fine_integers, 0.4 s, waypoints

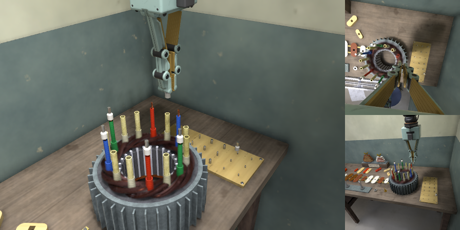R 853 -146 278, -1 -1 -100, 0 -100 1, 5. Camera 467 335 565, 52 -67 -52, -79 -61 -1
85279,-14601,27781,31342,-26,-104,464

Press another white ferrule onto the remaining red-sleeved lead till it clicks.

87973,-12049,27447,31406,-128,59,1
